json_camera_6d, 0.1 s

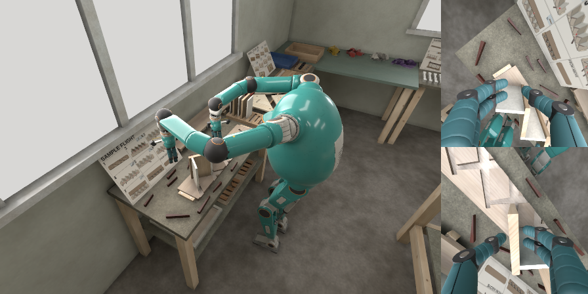R -28 -35 1396, 0 78 63, 35 59 -73, 27, tips 0 -22 145, 12 22 147, -12 22 147. L -235 52 1187, 1 76 65, -38 -59 71, 22, tips 0 20 145, 12 -19 146, -12 -19 146. Base. Camera 1064, -1 -76 -65
{"right": {"position": [-0.028, -0.035, 1.396], "rotation": [0.936, -0.218, 0.276, 0.351, 0.586, -0.730], "gripper": 0.027, "thumb": [0.000, -0.022, 0.145], "index": [0.012, 0.022, 0.147], "middle": [-0.012, 0.022, 0.147]}, "left": {"position": [-0.235, 0.052, 1.187], "rotation": [-0.924, 0.254, -0.287, -0.383, -0.593, 0.708], "gripper": 0.022, "thumb": [0.000, 0.020, 0.145], "index": [0.012, -0.019, 0.146], "middle": [-0.012, -0.019, 0.146]}, "base": [0.000, 0.000, 0.000]}

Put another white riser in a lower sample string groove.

{"right": {"position": [-0.028, -0.040, 1.392], "rotation": [0.936, -0.218, 0.276, 0.351, 0.587, -0.730], "gripper": 0.027, "thumb": [0.000, -0.023, 0.145], "index": [0.012, 0.022, 0.147], "middle": [-0.012, 0.022, 0.147]}, "left": {"position": [-0.235, 0.052, 1.187], "rotation": [-0.924, 0.254, -0.287, -0.383, -0.593, 0.708], "gripper": 0.022, "thumb": [0.000, 0.020, 0.145], "index": [0.012, -0.019, 0.146], "middle": [-0.012, -0.019, 0.146]}, "base": [0.000, 0.000, 0.000]}
